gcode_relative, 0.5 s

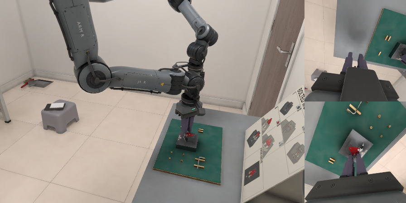R 362 -11 70, 0 -1 -100, -74 -67 1, 12. L 361 202 122, 0 0 -100, 0 -100 0, 20. Base. Camera 380 -804 629, -18 85 -49, 97 22 3

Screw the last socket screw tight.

T1 G91 G1 X-2.0 Y-2.0 Z0.3 A-0.1 B-0.2 C14.1 S0.0
